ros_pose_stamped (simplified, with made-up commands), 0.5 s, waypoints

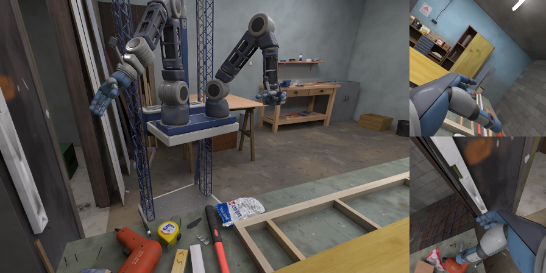R 488 -479 360, 80 -38 -46, -59 -60 -54, 74, tips 13 -4 104, 18 83 105, 3 83 105, -10 83 102. L 622 62 343, 14 -99 4, -98 -15 -11, 61, tips 13 11 103, 13 -89 104, 5 -37 63, -8 -34 56. Camera 1097 -536 452, -79 51 -34, 55 84 0
right_pose: {position: {x: 0.4876, y: -0.4787, z: 0.3597}, orientation: {x: -0.729, y: 0.444, z: -0.518, w: 0.054}}
right_gripper: {position: 0.0740}
right_thumb: {thumb_x: 0.0126, thumb_y: -0.0037, thumb_z: 0.1044}
right_index: {index_x: 0.0177, index_y: 0.0828, index_z: 0.1051}
right_middle: {middle_x: 0.0034, middle_y: 0.0829, middle_z: 0.1052}
right_ring: {ring_x: -0.0105, ring_y: 0.0833, ring_z: 0.1022}
left_pose: {position: {x: 0.6221, y: 0.0619, z: 0.3429}, orientation: {x: 0.497, y: -0.482, z: 0.571, w: 0.441}}
left_gripper: {position: 0.0607}
left_thumb: {thumb_x: 0.0127, thumb_y: 0.0106, thumb_z: 0.1032}
left_index: {index_x: 0.0130, index_y: -0.0888, index_z: 0.1039}
left_middle: {middle_x: 0.0050, middle_y: -0.0366, middle_z: 0.0626}
left_ring: {ring_x: -0.0082, ring_y: -0.0339, ring_z: 0.0559}

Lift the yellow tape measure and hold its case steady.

right_pose: {position: {x: 0.5845, y: -0.4812, z: 0.2719}, orientation: {x: -0.584, y: 0.664, z: -0.463, w: 0.063}}
right_gripper: {position: 0.0743}
right_thumb: {thumb_x: 0.0128, thumb_y: -0.0049, thumb_z: 0.1047}
right_index: {index_x: 0.0177, index_y: 0.0826, index_z: 0.1045}
right_middle: {middle_x: 0.0033, middle_y: 0.0827, middle_z: 0.1053}
right_ring: {ring_x: -0.0105, ring_y: 0.0831, ring_z: 0.1023}
left_pose: {position: {x: 0.6218, y: 0.0622, z: 0.3430}, orientation: {x: 0.497, y: -0.482, z: 0.571, w: 0.441}}
left_thumb: {thumb_x: 0.0126, thumb_y: 0.0103, thumb_z: 0.1033}
left_index: {index_x: 0.0138, index_y: -0.0890, index_z: 0.1043}
left_middle: {middle_x: 0.0048, middle_y: -0.0370, middle_z: 0.0627}
left_ring: {ring_x: -0.0086, ring_y: -0.0333, ring_z: 0.0562}
